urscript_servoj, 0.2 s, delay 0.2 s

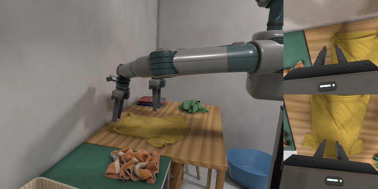R joints 83 12 -89 93 -96 91 -93, 583 25 897, -1 -2 -100, -10 -99 2, 40. L joints 86 22 -100 71 -98 70 -129, 776 138 854, 20 -2 -98, -2 -100 1, 38. Torso joints 696. Base. Camera 334 1135 1254, 28 -93 -24, -96 -29 1
servoj([1.4560, 0.2126, -1.5545, 1.6235, -1.6838, 1.5851, -1.6289]) # right
rq_move(176) # right
servoj([1.5061, 0.3822, -1.7423, 1.2352, -1.7170, 1.2220, -2.2574]) # left
rq_move(180) # left
set_torso([0.696])
set_base([0.000, 0.000, 0.0000])

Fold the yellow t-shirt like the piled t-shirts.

servoj([1.4265, 0.0052, -1.5773, 1.4899, -1.7123, 1.5855, -1.4239]) # right
servoj([1.4950, 0.3333, -1.7106, 1.0949, -1.6344, 1.2543, -2.3946]) # left
set_base([0.000, 0.000, -0.0001])
